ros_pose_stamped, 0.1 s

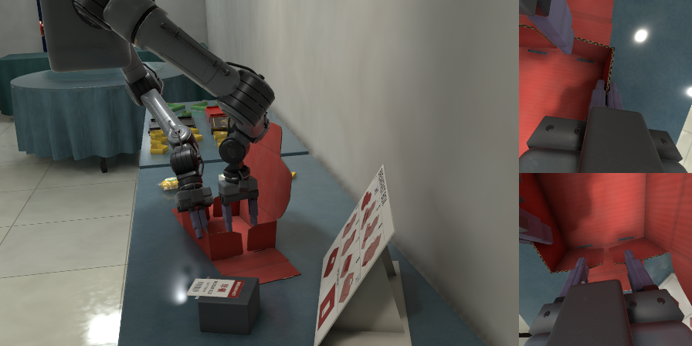R 334 -78 874, 3 -1 -100, 100 9 3, 61. L 236 -31 842, 6 -54 -84, -100 -9 -1, 7. Base. Camera -50 -1519 1479, 28 91 -30, 95 -31 -4
right_pose: {position: {x: 0.3344, y: -0.0782, z: 0.8737}, orientation: {x: 0.673, y: 0.739, z: 0.008, w: 0.012}}
right_gripper: {position: 0.0614}
left_pose: {position: {x: 0.2359, y: -0.0313, z: 0.8422}, orientation: {x: 0.706, y: -0.649, z: 0.212, w: 0.188}}
left_gripper: {position: 0.0070}
base: {forward: 0.0000, left: 0.0000, turn_left: 0.000}

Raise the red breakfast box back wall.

right_pose: {position: {x: 0.3363, y: -0.0757, z: 0.8626}, orientation: {x: 0.674, y: 0.738, z: 0.000, w: 0.000}}
right_gripper: {position: 0.0638}
left_pose: {position: {x: 0.2335, y: -0.0293, z: 0.8413}, orientation: {x: 0.706, y: -0.648, z: 0.209, w: 0.194}}
left_gripper: {position: 0.0300}
